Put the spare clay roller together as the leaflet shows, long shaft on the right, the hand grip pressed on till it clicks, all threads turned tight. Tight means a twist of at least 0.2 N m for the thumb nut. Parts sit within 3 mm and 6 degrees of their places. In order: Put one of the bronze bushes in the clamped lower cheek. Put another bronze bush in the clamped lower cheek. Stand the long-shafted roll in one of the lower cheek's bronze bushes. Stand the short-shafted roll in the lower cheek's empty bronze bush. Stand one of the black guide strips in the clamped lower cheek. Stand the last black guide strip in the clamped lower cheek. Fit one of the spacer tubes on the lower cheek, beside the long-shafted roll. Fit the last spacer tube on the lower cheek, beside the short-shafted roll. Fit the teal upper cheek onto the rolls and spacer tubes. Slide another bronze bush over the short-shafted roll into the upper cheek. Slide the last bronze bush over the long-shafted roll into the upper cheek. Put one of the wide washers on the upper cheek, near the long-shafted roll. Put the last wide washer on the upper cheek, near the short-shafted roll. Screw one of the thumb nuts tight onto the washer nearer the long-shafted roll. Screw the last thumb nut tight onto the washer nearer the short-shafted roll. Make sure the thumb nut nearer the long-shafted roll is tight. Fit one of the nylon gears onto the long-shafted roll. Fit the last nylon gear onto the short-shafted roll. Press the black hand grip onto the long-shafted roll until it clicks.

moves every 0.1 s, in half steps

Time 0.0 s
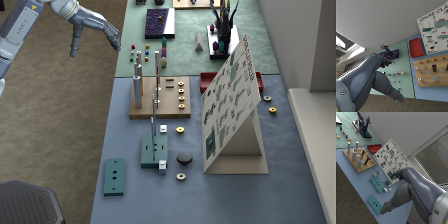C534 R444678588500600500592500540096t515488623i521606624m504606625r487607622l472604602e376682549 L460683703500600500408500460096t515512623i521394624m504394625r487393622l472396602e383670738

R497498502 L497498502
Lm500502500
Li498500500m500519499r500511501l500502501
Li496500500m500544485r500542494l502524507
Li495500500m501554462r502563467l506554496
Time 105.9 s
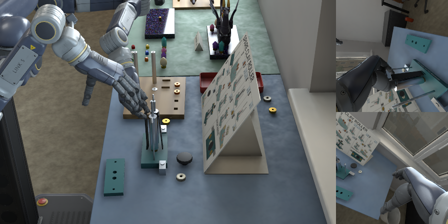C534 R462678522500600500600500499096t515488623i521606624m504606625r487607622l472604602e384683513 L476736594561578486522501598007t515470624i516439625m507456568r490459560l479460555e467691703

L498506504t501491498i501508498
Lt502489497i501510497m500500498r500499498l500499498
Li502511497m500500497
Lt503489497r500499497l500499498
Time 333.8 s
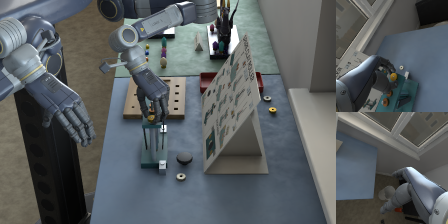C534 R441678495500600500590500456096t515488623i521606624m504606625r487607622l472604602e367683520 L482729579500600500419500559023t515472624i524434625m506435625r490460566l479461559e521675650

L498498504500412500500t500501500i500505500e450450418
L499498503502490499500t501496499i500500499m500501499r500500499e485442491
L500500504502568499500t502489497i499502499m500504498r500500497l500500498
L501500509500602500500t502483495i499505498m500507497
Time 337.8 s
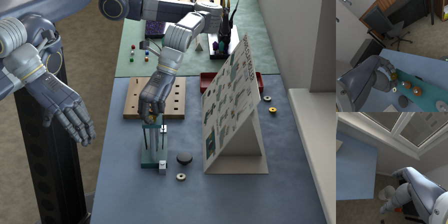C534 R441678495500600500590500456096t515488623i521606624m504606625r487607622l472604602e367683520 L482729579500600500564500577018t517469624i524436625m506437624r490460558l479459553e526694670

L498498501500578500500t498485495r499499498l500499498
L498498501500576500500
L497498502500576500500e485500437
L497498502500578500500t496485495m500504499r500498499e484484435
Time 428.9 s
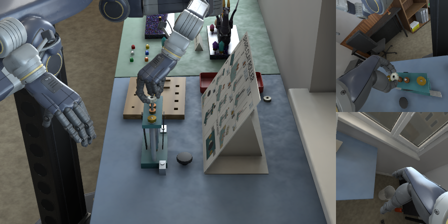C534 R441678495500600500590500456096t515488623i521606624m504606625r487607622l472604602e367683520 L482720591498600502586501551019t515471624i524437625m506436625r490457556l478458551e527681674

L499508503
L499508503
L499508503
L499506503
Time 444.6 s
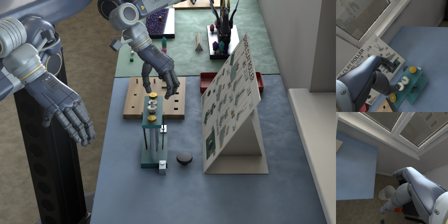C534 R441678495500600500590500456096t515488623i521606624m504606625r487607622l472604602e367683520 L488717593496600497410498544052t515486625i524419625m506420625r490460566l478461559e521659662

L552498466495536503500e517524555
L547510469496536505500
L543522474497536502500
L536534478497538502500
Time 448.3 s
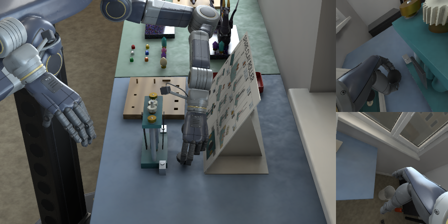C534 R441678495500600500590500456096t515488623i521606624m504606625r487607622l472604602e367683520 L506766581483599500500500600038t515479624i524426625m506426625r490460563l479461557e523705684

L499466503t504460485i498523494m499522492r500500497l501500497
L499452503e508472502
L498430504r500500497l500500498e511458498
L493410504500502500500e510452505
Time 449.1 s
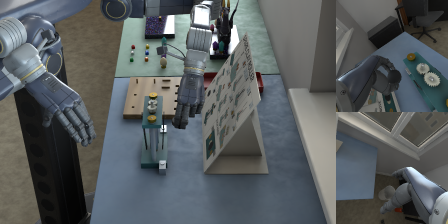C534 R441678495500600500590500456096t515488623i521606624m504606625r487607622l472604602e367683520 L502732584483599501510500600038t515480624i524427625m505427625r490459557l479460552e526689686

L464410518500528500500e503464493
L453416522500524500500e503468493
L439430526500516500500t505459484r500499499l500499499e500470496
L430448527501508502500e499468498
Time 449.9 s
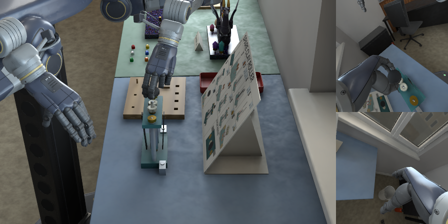C534 R441678495500600500590500456096t515488623i521606624m504606625r487607622l472604602e367683520 L482714592484599504525500597038t515480624i524427625m505427625r490458556l478458551e526678686

L498510504
hold
hold
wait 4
L498500501499502498500
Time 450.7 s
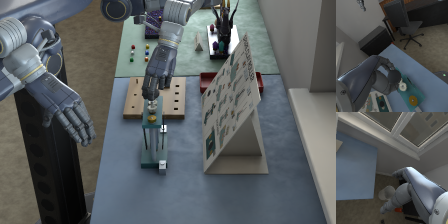C534 R441678495500600500590500456096t515488623i521606624m504606625r487607622l472604602e367683520 L482715592483599504525500597038t515480624i524427625m505427625r490458556l478458551e526678686

L500502500496502498500
L501504502495500496500
L500506504
L499506503
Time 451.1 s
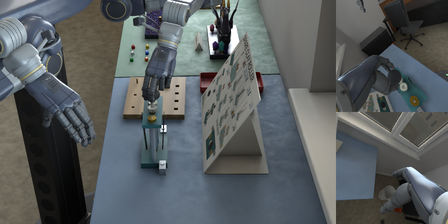C534 R441678495500600500590500456096t515488623i521606624m504606625r487607622l472604602e367683520 L482716591486599502526502597038t515480624i524427625m505427625r490458556l478458551e526679687

L499504503
L499504503
L499506503
L499506503
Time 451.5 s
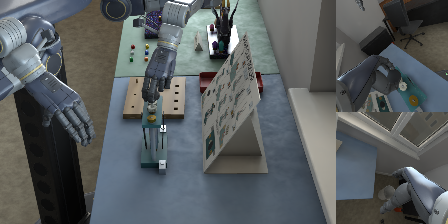C534 R441678495500600500590500456096t515488623i521606624m504606625r487607622l472604602e367683520 L482718591486599502526501597038t515480624i524427625m505427625r490458556l478458551e526680687

hold
hold
hold
L499502503
L499506503
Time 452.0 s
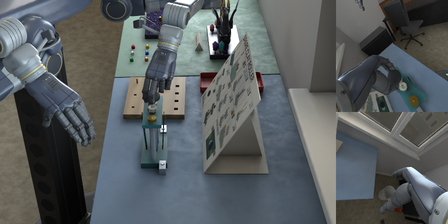C534 R441678495500600500590500456096t515488623i521606624m504606625r487607622l472604602e367683520 L482718591486599502526502597038t515480624i524427625m505427625r490458556l478458551e526680687

L499510503
L498514501
L498514501
L499516503
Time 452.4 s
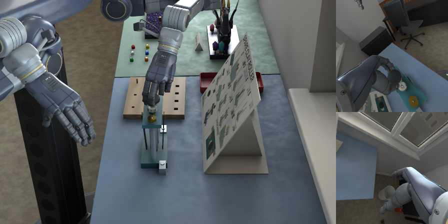C534 R441678495500600500590500456096t515488623i521606624m504606625r487607622l472604602e367683520 L482720591485599502526502597038t516480624i524427625m505427625r490458556l478458551e527682687

L499520503
L499522503
hold
hold
hold
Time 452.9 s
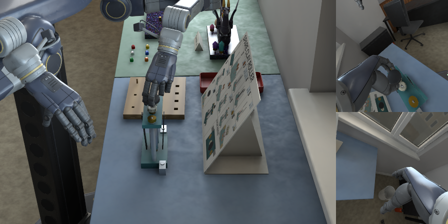C534 R441678495500600500590500456096t515488623i521606624m504606625r487607622l472604602e367683520 L482721591485599501526502597038t516480624i524427625m505428625r490458556l478458551e527682687

L500526504
L500530504
hold
L499528503
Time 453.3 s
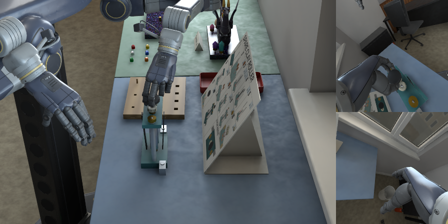C534 R441678496500600500590500456096t515488623i521606624m504606625r487607622l472604602e367683520 L482721591485599501526503597038t516481624i524428625m505428624r490458556l478458551e527683687

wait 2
L500522504
L500516504e499500503
L499508503e500496504
L498500504e500492504
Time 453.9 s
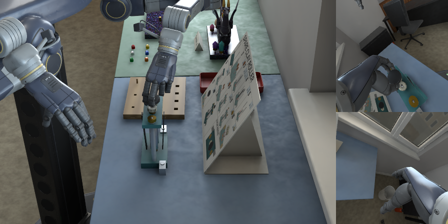C534 R441678495500600500590500456096t515488623i521606624m504606625r487607622l472604602e367683520 L482721591485599502526502597038t516481624i524427625m505428624r490458556l478458551e527681687

L498494504e500496500
L498490504
hold
hold
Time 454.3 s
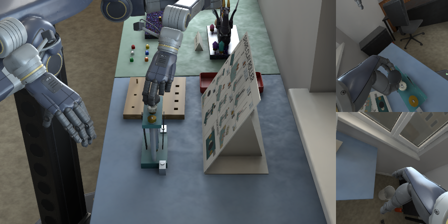C534 R441678495500600500590500456096t515488623i521606624m504606625r487607622l472604602e367683520 L482720591486599503526501597038t516480624i524427625m505428625r490458556l478458551e527681687

hold
L499494503t502478495i499511498m500510497
L499496503t501500500i500501500m500501500
Lt500502500i500499500m500499500
Lt500502500i500497500m500497500
Lt500502500i500496500m500496500
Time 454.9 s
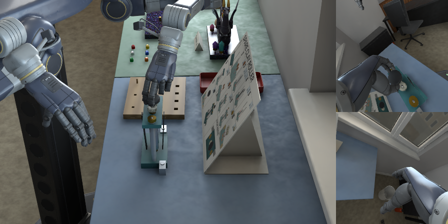C534 R441678495500600500590500456096t515488623i521606624m504606625r487607622l472604602e367683520 L482719591486599502526502597043t516483624i524425626m505426625r490458556l478458551e526681687

Lt500507500i500493500m500493500r500501502l500501501
Lr500503503l501503503
Lt499503500m501496500r500501506l500501504
L499498503i499499500r500500504l500501503
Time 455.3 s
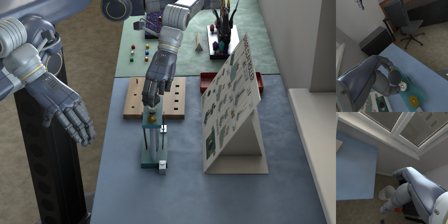C534 R441678495500600500590500456096t515488623i521606624m504606625r487607622l472604602e367683520 L482719591486599502526502597056t516489624i524419626m506419625r490460560l478460554e526681687

L499488503r500500503l500499504
L499476503t500494500i500504500m500504500r500500505l501501505
L499466503498498501500t500487500i500512500m500512500
L502460503498496504500
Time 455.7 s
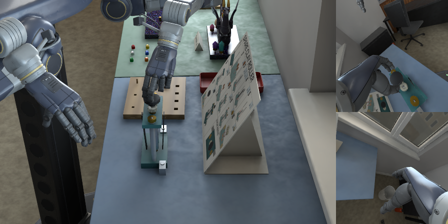C534 R441678495500600500590500456096t515488623i521606624m504606625r487607622l472604602e367683520 L483715591485599502525502597045t515483625i524423626m506423626r490460565l479461559e526679687

L514452501499494506500t501490498i499505499m500505498r500500499l500500499e499484506
L528444497498492508500t500499500i500502500m500502500r500500501l501500500e499486506
L536428497496488512500t500494499i500505499m500504499r500500499l500500499e498488508
L539412499493486516500t501482495i499512497m500511497r500499498l500500498e496482509
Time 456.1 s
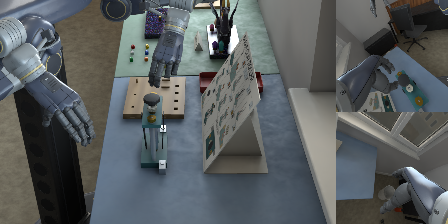C534 R441678495500600500590500456096t515488623i521606624m504606625r487607622l472604602e367683520 L488702590479598498519506598029t515475624i524431625m506431625r490460566l479461559e526676688

L536406506494484518500t500497500i500502500m500502500r500499500l500500501e496480517
L532410513494484518500t499507502i501495502m500496502r500500501l500500501e494478518
L523430519495486515500t499511503i501493502m500494502
L515456521496490512500
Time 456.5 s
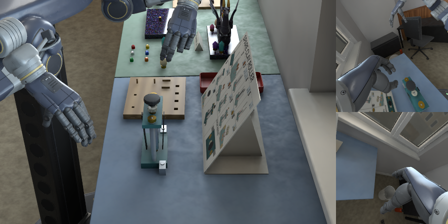C534 R441678495500600500590500456096t515488623i521606624m504606625r487607622l472604602e367683520 L494683592467594491506511599027t515474624i524431626m506431625r490460566l478461559e525671692

L507488524496492509500
L504520526496490509500
L501556525496486512500
L500584526494484518500e488570557
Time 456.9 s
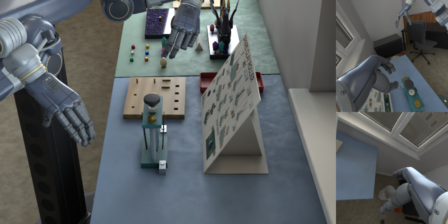C534 R441678495500600500590500456096t515488623i521606624m504606625r487607622l472604602e367683520 L496687596461591485497515599030t515475624i524431626m506431625r490460566l478461559e524678700

L497598523494482520500e479584562
L497602518492480521500e472588557
L497602514491480520500e464588552
L498602513493480519500e457586545
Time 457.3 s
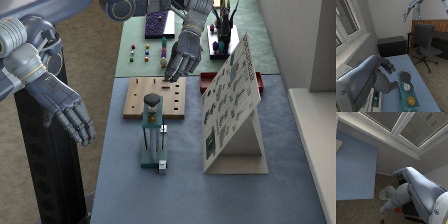C534 R441678495500600500590500456096t515488623i521606624m504606625r487607622l472604602e367683520 L495709599450582474480518596030t515475624i524431626m506431625r490460566l478461559e518697712

L497602511493480519500e451584539
L496602509494482518500e447582532
L498602508496484517500e445578525
L499598506495486515500e443572518
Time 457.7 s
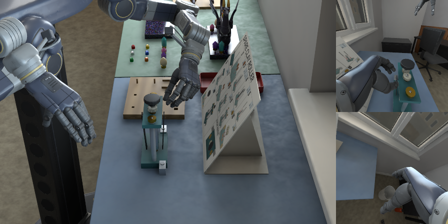C534 R441678495500600500590500456096t515488623i521606624m504606625r487607622l472604602e367683520 L494732601443573463464519591030t515475624i524431626m506431625r490460566l478461559e506716720

L500586504495488510500e449558513
L500572504497492507500
L500552504
L499532503
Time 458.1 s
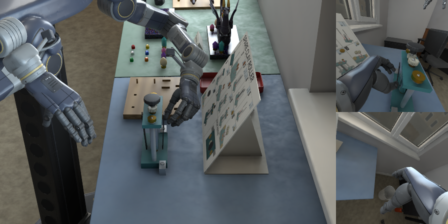C534 R441678495500600500590500456096t515488623i521606624m504606625r487607622l472604602e367683520 L494747601441568457457519588030t515475624i524431626m506431625r490460566l478461559e496727722

L499516503
hold
hold
hold
hold
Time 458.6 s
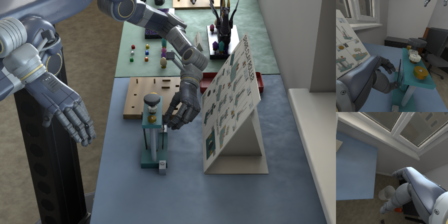C534 R441678495500600500590500456096t515488623i521606624m504606625r487607622l472604602e367683520 L494750601441568457457518589030t515475624i524431626m506431625r490460566l478461559e496728722

L497498502
L492498502
L491498501
L492500502
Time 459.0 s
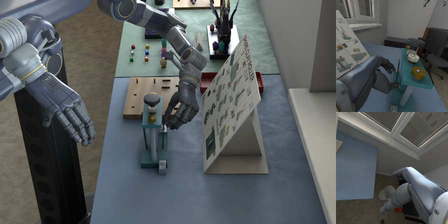C534 R441678495500600500590500456096t515488623i521606624m504606625r487607622l472604602e367683520 L493749601441569457457519589030t515475624i524431626m506431625r490460566l478461559e495727722

L494500501
L495500503
L495500503
hold
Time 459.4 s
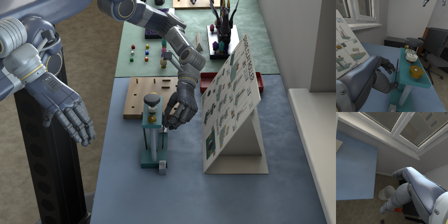C534 R441678495500600500590500456096t515488623i521606624m504606625r487607622l472604602e367683520 L492750601441568457457518589030t515475624i524431626m506431625r490460566l478461559e495728722

L497498502
hold
L497500502
hold
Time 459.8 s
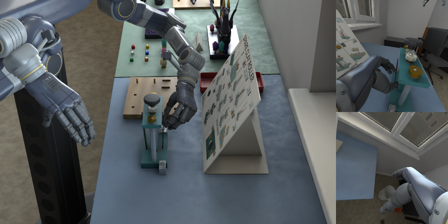C534 R441678495500600500590500456096t515488623i521606624m504606625r487607622l472604602e367683520 L492750601441569457457518589030t515475624i524431626m506431625r490460566l478461559e495728722

L497498502
hold
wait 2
L498500501
L497500502
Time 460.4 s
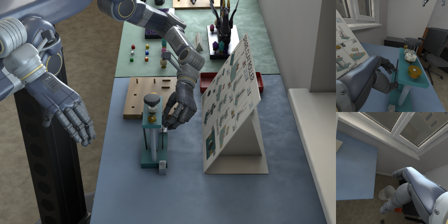C534 R441678495500600500590500456096t515488623i521606624m504606625r487607622l472604602e367683520 L491750601441569457457518589030t515475624i524431626m506431625r490460566l478461559e495728722

hold
L497498502
hold
hold
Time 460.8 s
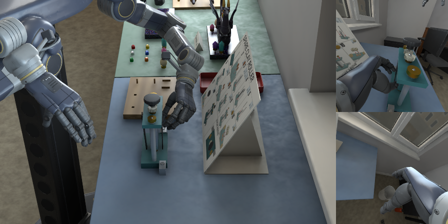C534 R441678495500600500590500456096t515488623i521606624m504606625r487607622l472604602e367683520 L491750601441568457457518589030t515475624i524431626m506431625r490460566l478461559e495728722

hold
L497500502
hold
hold
hold
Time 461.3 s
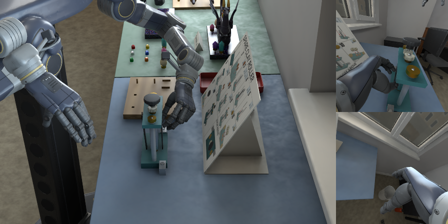C534 R441678495500600500590500456096t515488623i521606624m504606625r487607622l472604602e367683520 L491750601441568457457518589030t515475624i524431626m506431625r490460566l478461559e495728722

hold
hold
hold
hold
L501498502
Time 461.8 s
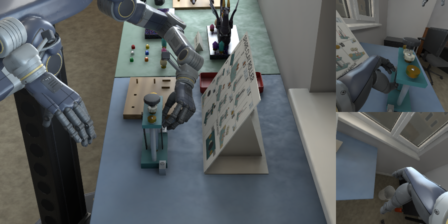C534 R441678495500600500590500456096t515488623i521606624m504606625r487607622l472604602e367683520 L491750601441568457457518589030t515475624i524431626m506431625r490460566l478461559e495728722

hold
hold
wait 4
L502500503
L506500501
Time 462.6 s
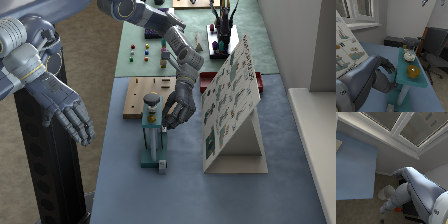C534 R441678495500600500590500456096t515488623i521606624m504606625r487607622l472604602e367683520 L491750601441569457457518589030t515475624i524431626m506431625r490460566l478461559e495728722

L508498502
L508498502
L511500503
L509500504
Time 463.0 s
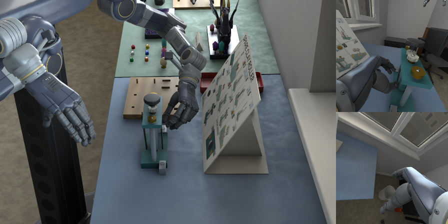C534 R441678495500600500590500456096t515488623i521606624m504606625r487607622l472604602e367683520 L493750601441569457457518589030t515475624i524431626m506431625r490460566l478461559e495728722

hold
L501498502
hold
hold
hold
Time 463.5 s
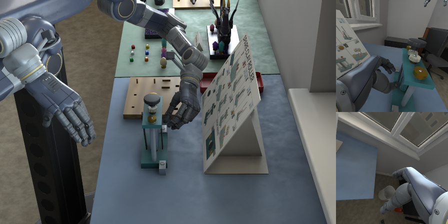C534 R441678495500600500590500456096t515488623i521606624m504606625r487607622l472604602e367683520 L494749601441568457457518589030t515475624i524431626m506431625r490460566l478461559e495728721

L499490503499504498500
L501478502498510497500
L504468502498520492500e528482485
L505462504496528490500t500504500i500497500m500497500e535480481
